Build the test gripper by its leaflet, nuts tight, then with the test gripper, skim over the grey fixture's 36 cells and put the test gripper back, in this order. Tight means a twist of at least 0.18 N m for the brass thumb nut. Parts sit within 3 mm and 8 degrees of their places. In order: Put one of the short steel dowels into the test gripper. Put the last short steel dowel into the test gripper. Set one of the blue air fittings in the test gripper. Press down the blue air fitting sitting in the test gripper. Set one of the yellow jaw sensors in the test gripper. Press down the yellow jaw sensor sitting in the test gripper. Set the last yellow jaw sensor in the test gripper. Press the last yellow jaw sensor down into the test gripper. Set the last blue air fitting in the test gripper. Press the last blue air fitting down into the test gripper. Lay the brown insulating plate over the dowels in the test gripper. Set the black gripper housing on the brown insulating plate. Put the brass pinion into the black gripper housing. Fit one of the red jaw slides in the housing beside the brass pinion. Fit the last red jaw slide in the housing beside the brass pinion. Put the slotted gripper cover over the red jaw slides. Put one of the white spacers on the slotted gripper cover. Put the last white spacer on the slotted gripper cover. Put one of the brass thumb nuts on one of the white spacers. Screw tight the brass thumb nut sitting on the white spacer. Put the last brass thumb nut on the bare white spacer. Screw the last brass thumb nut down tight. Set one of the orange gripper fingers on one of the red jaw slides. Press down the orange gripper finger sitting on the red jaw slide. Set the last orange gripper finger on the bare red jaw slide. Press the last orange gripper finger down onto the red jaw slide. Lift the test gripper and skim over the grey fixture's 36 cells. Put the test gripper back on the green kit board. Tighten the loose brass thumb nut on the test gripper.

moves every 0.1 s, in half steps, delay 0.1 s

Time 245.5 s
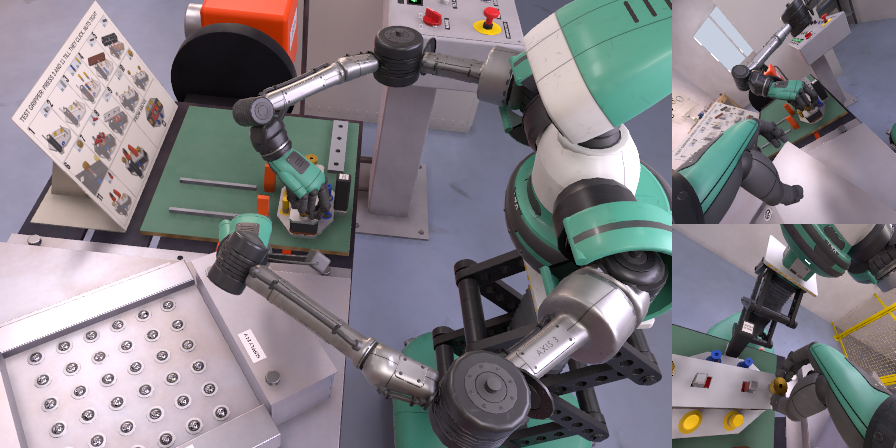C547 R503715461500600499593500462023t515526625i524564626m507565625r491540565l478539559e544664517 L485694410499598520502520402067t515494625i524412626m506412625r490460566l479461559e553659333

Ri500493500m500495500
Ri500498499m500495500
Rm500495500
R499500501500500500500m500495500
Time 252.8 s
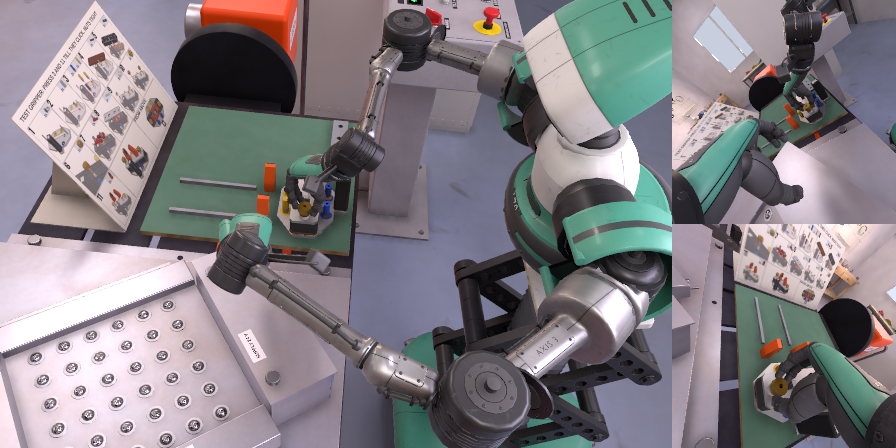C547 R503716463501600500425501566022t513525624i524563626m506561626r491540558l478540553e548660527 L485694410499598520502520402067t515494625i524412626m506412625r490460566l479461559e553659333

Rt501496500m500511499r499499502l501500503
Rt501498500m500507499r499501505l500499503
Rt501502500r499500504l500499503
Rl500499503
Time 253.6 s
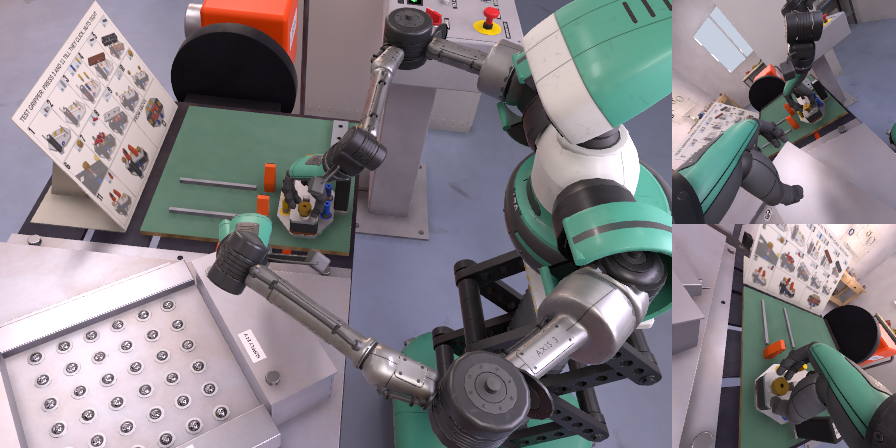C547 R503716463501600500414501550032t515523624i524570626m506570625r490540564l479538558e552659533 L485694410499598520502520402067t515494625i524412626m506412625r490460566l479461559e553659333

R500498500497386500500
R499500499499382501500l500501501e568498568
R499500499499390501500
R499498499499402501500e538488533
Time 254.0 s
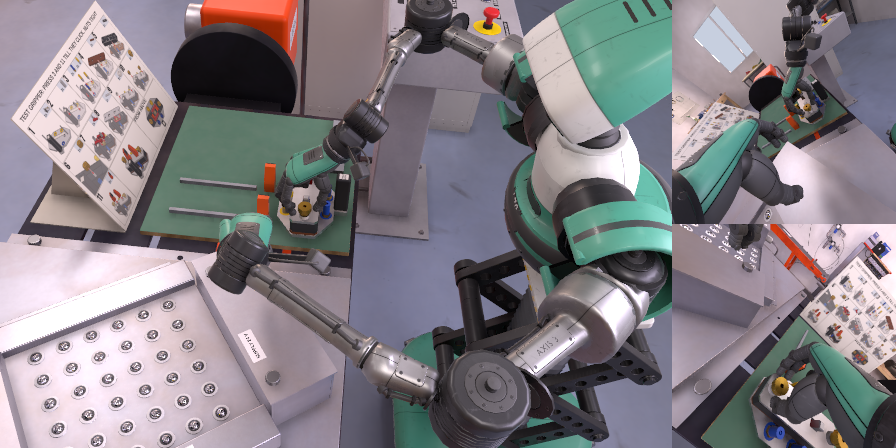C547 R503716462502600501404502471032t515523624i524570626m506570625r490540566l478539559e564658546 L485694410499598520502520402067t515494625i524412626m506412625r490460566l479461559e553659333

R500498500497410500500
R500498500497412500500
R500498500497414500500
R501498499497410500500
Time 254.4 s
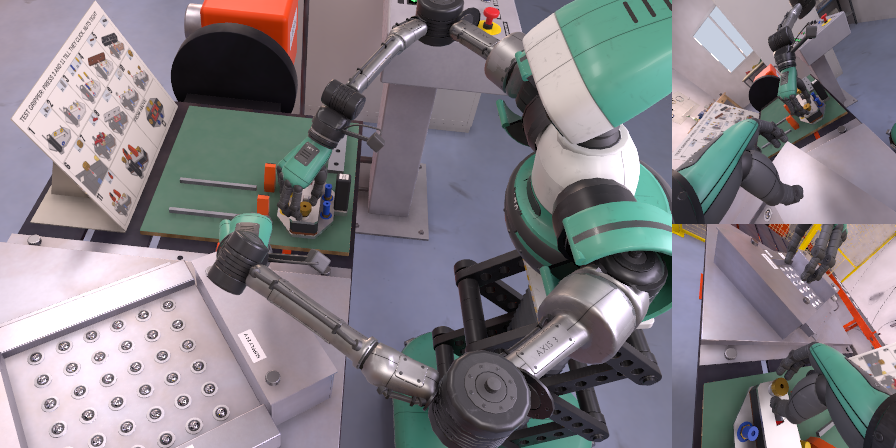C547 R503716462501600501443501418032t515523624i524570626m506570625r490540566l478539559e566658548 L485694410499598520502520402067t515494625i524412626m506412625r490460566l479461559e553659333

R503500497499400499500e465544467
R503500497499392499500
R503500497499386499500
R501498496500382500500
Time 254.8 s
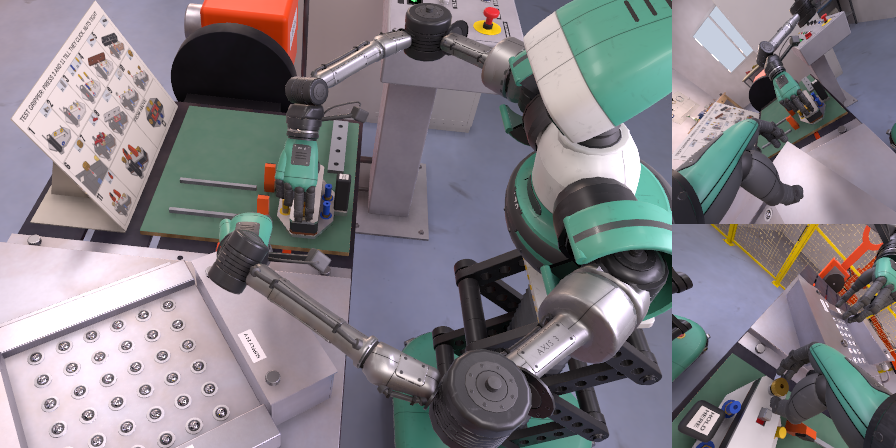C547 R503715462500600500514500401032t515523624i524570626m506570625r490540566l478539559e557666538 L485694410499598520502520402067t515494625i524412626m506412625r490460566l479461559e553659333

R501500499501382499500e433498409
R501502499501388499500t500503500i500496500m500497500
R500500500501408499500t500505500i500494500m500495500e457486422
R503498500504434499500i500494500
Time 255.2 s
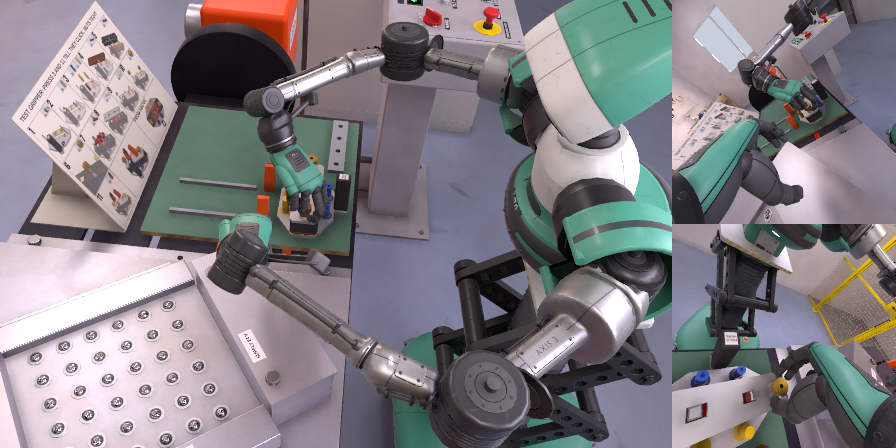C547 R503716461500600498583500444029t515525624i524568626m506569625r490540566l478539559e545665521 L485694410499598520502520402067t515494625i524412626m506412625r490460566l479461559e553659333

R503496500503466500500t500504500i500494500m500495500
R501498499503494500500t500499500i500494500m500495500
R500500500501526499500i500494500m500495500
R500500500500554500500i499499499m500495500
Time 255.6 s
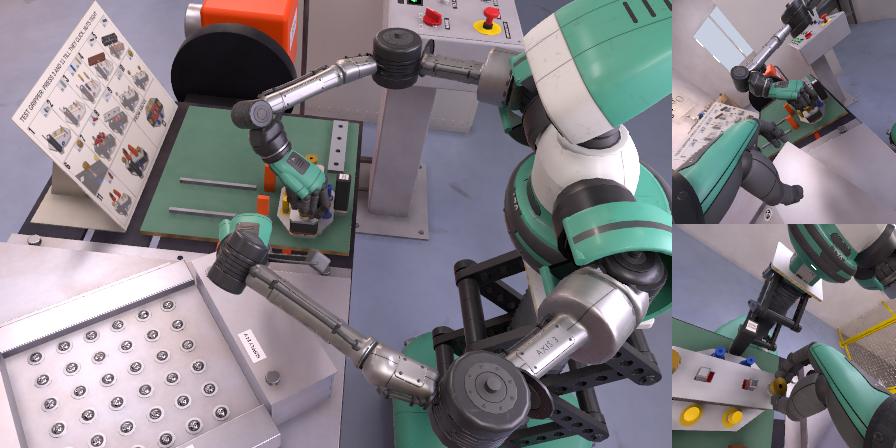C547 R503715461500600500592500460021t515526625i524562626m506563625r490540566l478539559e544665518 L485694410499598520502520402067t515494625i524412626m506412625r490460566l479461559e553659333

R500500503500584500500i499500499m500495500e536502571
R500498503500606500500m500495500
R500498503500616500500t501503500i500498500m500499500
R500498503499618501500t501509499i500495499m500496498r500500499l501500499e568490585
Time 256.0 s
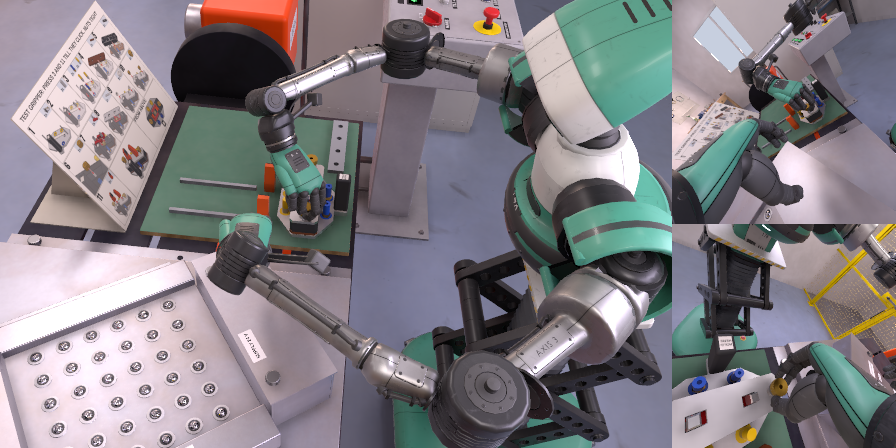C547 R503715461501600501549501413021t514525624i524562626m506560627r490540566l478539559e554665535 L485694410499598520502520402067t515494625i524412626m506412625r490460566l479461559e553659332

R499500504499614501500t502514497i499492498m500494496r500500497l501500497
R499500504497610500500t502515496i498492497m500492496
R499500501497600500500i498491497r500500497l501500497e544476541
R500500503499592501500r500500497l501500498
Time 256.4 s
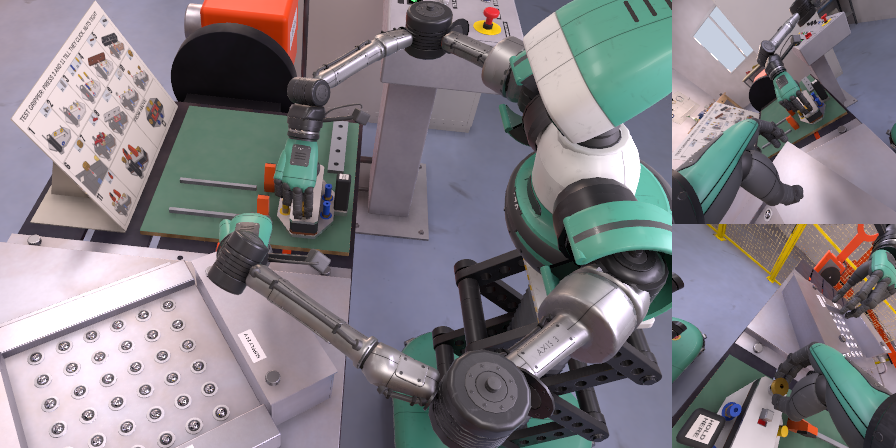C547 R503716462502600501469501405017t514528624i524561626m507560626r490540563l479539557e565661547 L485694410499598520502520402067t515494625i524412626m506412625r490460566l479461559e553659333

R501500501500588503500m499492496l500500498
R501500501501590501500r500500497l500500498
R500500500500592500500
R501500501500598500500t504513497r500501497l500501498
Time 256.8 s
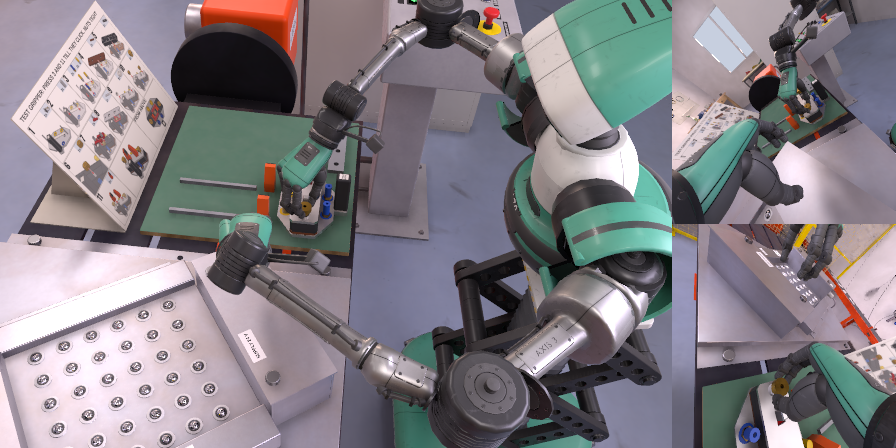C547 R503716462502600500417502444017t513528624i524560626m506560625r490540560l479539554e566659548 L485694410499598520502520402067t515494625i524412626m506412625r490460566l479461559e553659333

R501498501500608500500
R503498503503616500500
R504498501503618500500t503512497m499493497r500501499l500501499
R503498500504604501500t501506499i499496499m500497499e438504423
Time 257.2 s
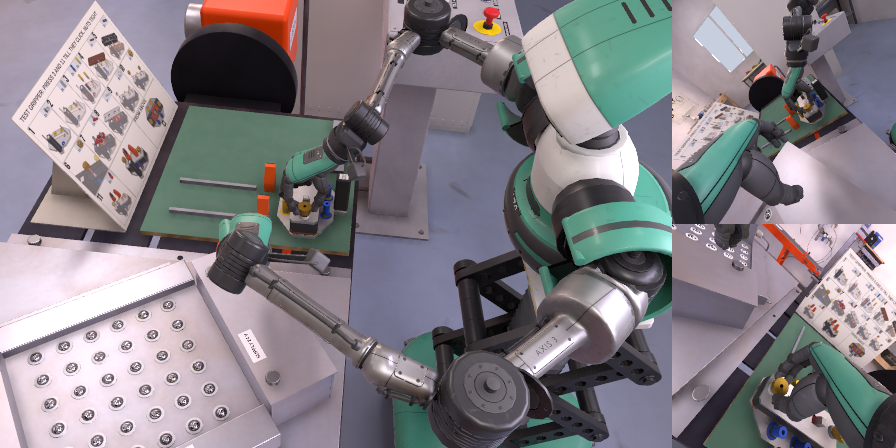C547 R503716463502600498402502521017t514528624i524561626m506560625r490541558l479540552e555661537 L485694410499598520502520402067t515494625i524412626m506412625r490460566l479461559e553659333

R503498500504580501500t499500500i500499500m500501500r500500501l500500501
R503498500503550500500t500499500i500501500r500499501l500499501
R501500501503522500500t500498500i500502500m500502500
Rt501498500i500502500m500502500
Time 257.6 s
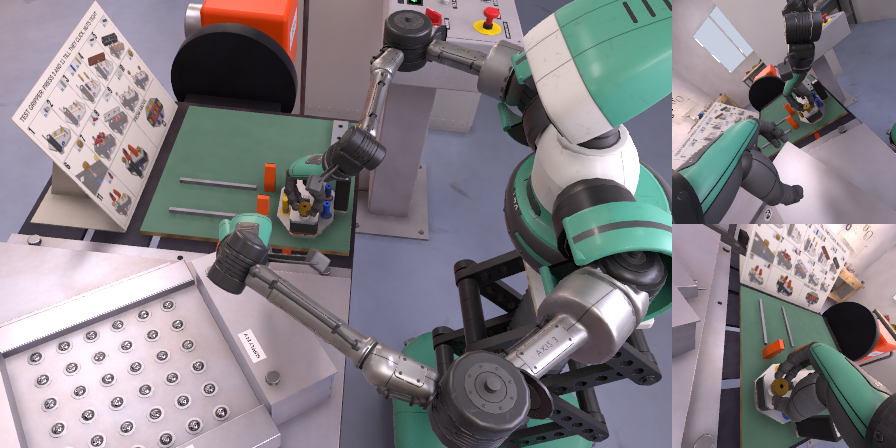C547 R503716463501600499425501566020t513526624i524562626m506562626r491540558l478540553e549662527 L485694410499598520502520402067t515494625i524412626m506412625r490460566l479461559e553659333

Rt501497500i500503500m500503500
Rt501495500i500507500m500508500r500500502l500500502
Rt501497500r500500504
Rt501500500r500499504l501499505
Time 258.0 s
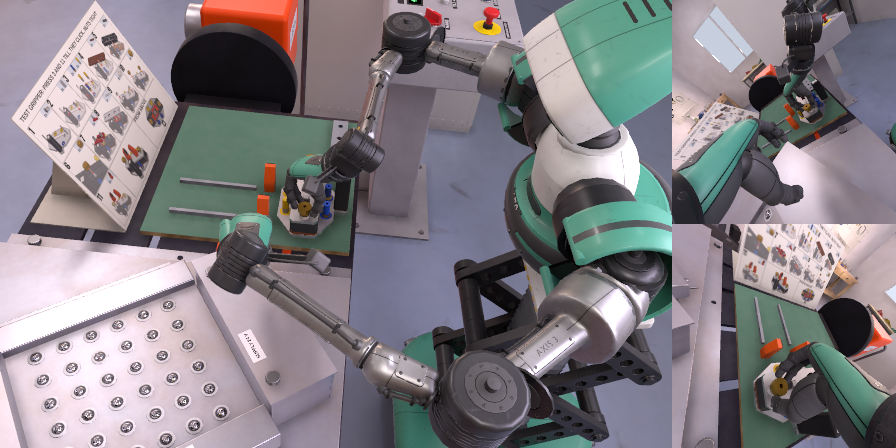C547 R503716463501600500425501566030t514522624i524567626m506567626r491540559l478540554e548662527 L485694410499598520502520402067t515494625i524412626m506412625r490460566l479461559e553659333

R501498499500498500500r500500502
R501498499500480500500t500502500r500500502l501499504
R500498500500456500500t500501500r500500502l500500502
R500500500499426499500e541488558
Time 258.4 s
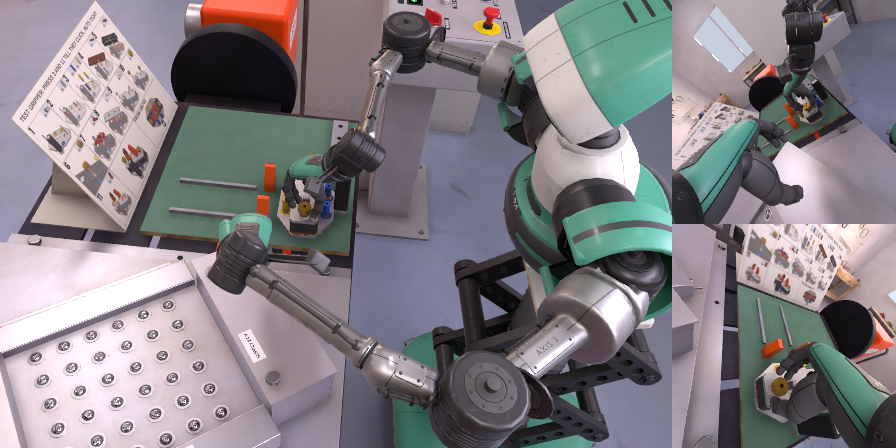C547 R503716463501600500419501558032t515523624i524570626m506570626r491540563l479539559e550661531 L485694410499598520502520402067t515494625i524412626m506412625r490460566l479461559e553659333

R500500500499400499500r499500502
R501500499499386499500
R501500499499382501500e565496563
R499498499497392503500
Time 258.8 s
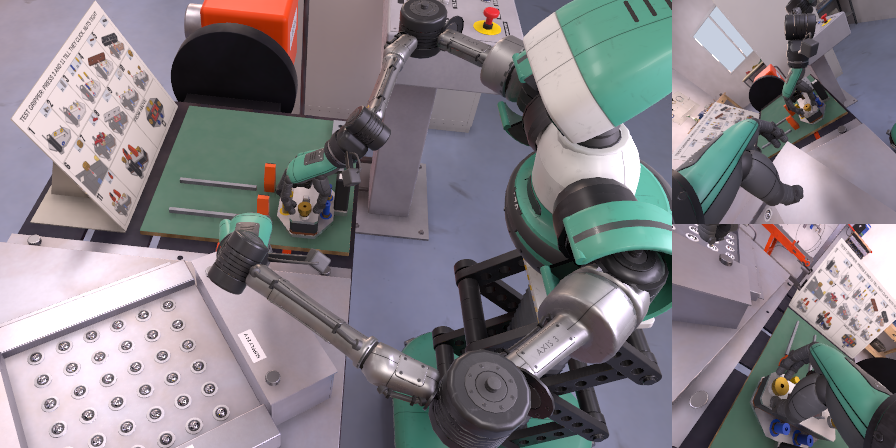C547 R503716462503600501401503488032t515524624i524570626m506570626r490540565l479539559e563660545 L485694410499598520502520402067t515494625i524412626m506412625r490460566l479461559e553659333

R497496500497404503500e534488528
R500498500497410500500
R500498500497412500500
R500498500497414500500
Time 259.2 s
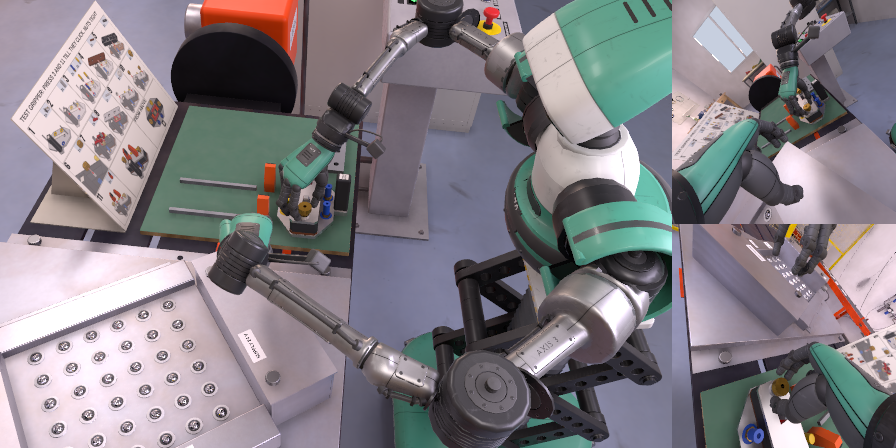C547 R503716462501600501433501426032t515524624i524570626m506570626r490540566l479539559e567659548 L485694410499598520502520402067t515494625i524412626m506412625r490460566l479461559e553659332

R500498500499410499500
R501498499499398499500
R503498497500390500500
R501498496500384500500
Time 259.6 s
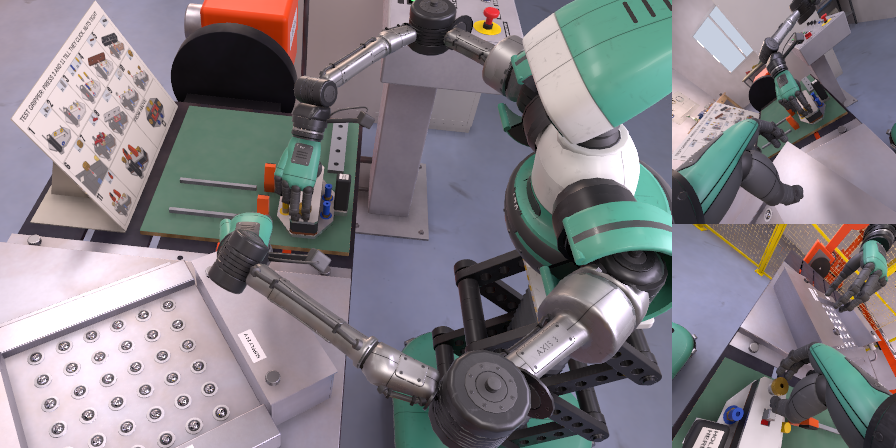C547 R503716462500600501498501400032t515524624i524570626m506570626r490540566l479539559e559664542 L485694410499598520502520402067t515494625i524412626m506412625r490460566l479461559e553659332

R501498496500382497500
R503500497500382497500e435502406
R503500500501392499500t500505500i500493500m500495500
R503500500503414500500m500494500
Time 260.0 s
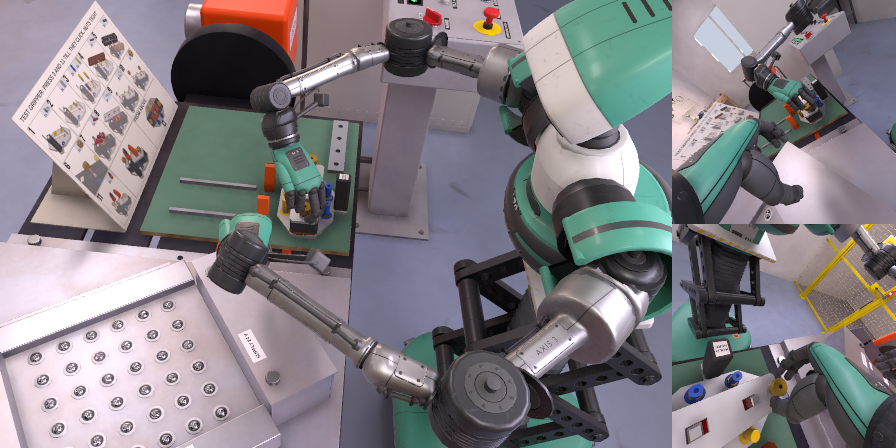C547 R503716462500600499574500433031t515524624i524570626m506570626r490540566l479539559e547665524 L485694410499598520502520402067t515494625i524412626m506412625r490460566l479461559e553659333

R501500499503440500500t500505500i499492499m500494500
R500498500501470499500t500499500i499492500m500494500
R500498500501500499500t500499500i500495500m500494500
R501498501503530500500i500499499m500494499e510496521
